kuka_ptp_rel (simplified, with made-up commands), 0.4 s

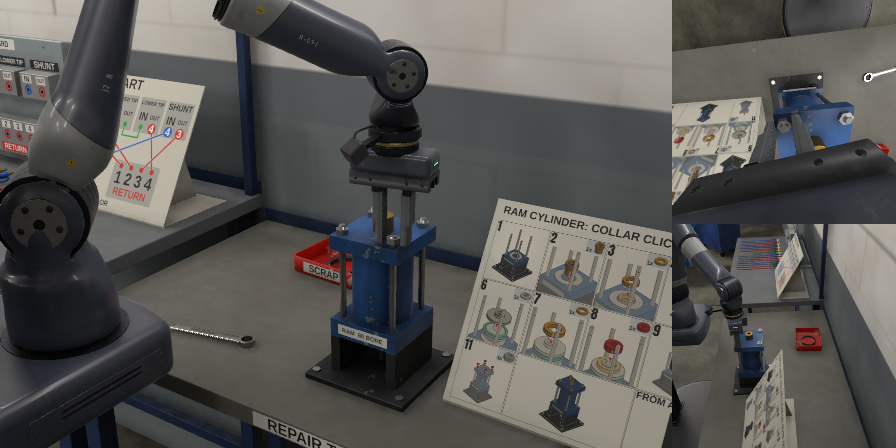R joints 47 30 86 0 64 -58, 364 -325 247, 0 0 -100, -19 98 0, 25. Torso joints 561. Base. Camera -528 -850 665, 77 53 -36, 57 -82 -2

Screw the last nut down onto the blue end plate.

PTP_REL {A1 0.06, A2 -0.13, A3 0.17, A4 0.10, A5 -0.27, A6 -46.39}
